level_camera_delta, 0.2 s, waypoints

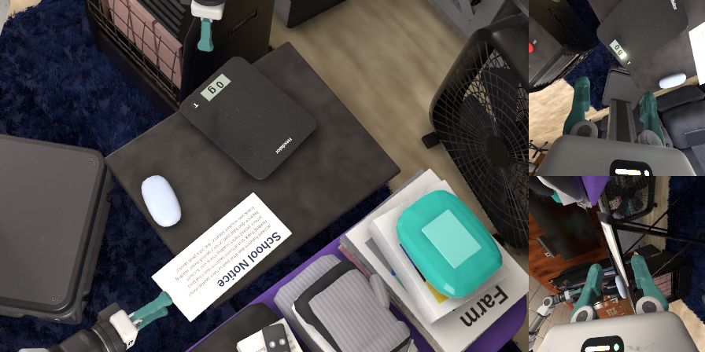R -95 1264 253, 77 23 59, -18 97 -14, 40. L -21 1042 678, 0 100 0, -15 0 -99, 72. Camera 1929, 6 93 36, 100 -7 0

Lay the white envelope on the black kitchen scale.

R516509513502500498500 L500500500500500500500
